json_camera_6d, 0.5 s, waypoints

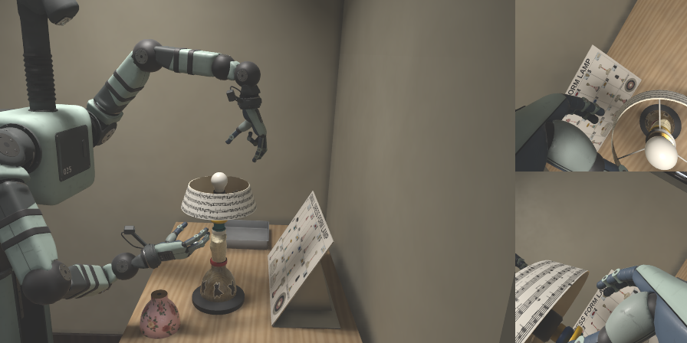R -170 156 1146, 57 -55 61, 80 18 -58, 68, tips 13 -1 105, 20 80 105, 5 80 105, -9 34 56. L -41 -61 1170, -53 79 31, -83 -55 -2, 75, tips 13 4 105, 20 -83 105, 5 -83 105, -8 -34 55. Base. Camera 1457, 3 -96 -27
{"right": {"position": [-0.170, 0.156, 1.146], "rotation": [-0.212, -0.815, -0.540, 0.796, 0.176, -0.579], "gripper": 0.068, "thumb": [0.013, -0.001, 0.105], "index": [0.020, 0.080, 0.105], "middle": [0.005, 0.080, 0.105], "ring": [-0.009, 0.034, 0.056]}, "left": {"position": [-0.041, -0.061, 1.170], "rotation": [-0.161, 0.270, -0.949, -0.833, -0.552, -0.015], "gripper": 0.075, "thumb": [0.013, 0.004, 0.105], "index": [0.020, -0.083, 0.105], "middle": [0.005, -0.083, 0.105], "ring": [-0.008, -0.034, 0.055]}, "base": [0.000, 0.000, 0.000]}

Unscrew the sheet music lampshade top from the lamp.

{"right": {"position": [-0.158, 0.141, 1.163], "rotation": [-0.213, -0.815, -0.539, 0.796, 0.175, -0.579], "gripper": 0.060, "thumb": [0.013, 0.004, 0.105], "index": [0.020, 0.075, 0.105], "middle": [0.005, 0.075, 0.105], "ring": [-0.009, 0.034, 0.056]}, "left": {"position": [-0.053, -0.051, 1.150], "rotation": [-0.531, 0.219, -0.818, -0.714, -0.636, 0.293], "gripper": 0.067, "thumb": [0.013, 0.000, 0.105], "index": [0.020, -0.078, 0.105], "middle": [0.005, -0.078, 0.105], "ring": [-0.008, -0.034, 0.054]}, "base": [0.000, 0.000, 0.000]}
